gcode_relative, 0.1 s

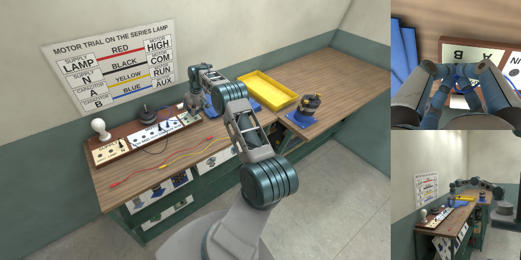R 701 -197 54, 13 1 -99, 54 84 8, 5, tips 0 -10 158, 11 0 157, 0 13 157, -13 0 158. Base. Camera 11 128 754, 60 -29 -74, -44 -90 0

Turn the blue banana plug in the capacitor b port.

G91 G1 X0.1 Y0.0 Z-1.1 A1.2 B0.2 C-9.3 S0.0
M100 (thumb) 0.0 1.1 -1.0
M100 (index) -1.1 0.0 -1.0
M100 (middle) 0.0 -1.0 -1.0
M100 (ring) 1.1 0.0 -2.0
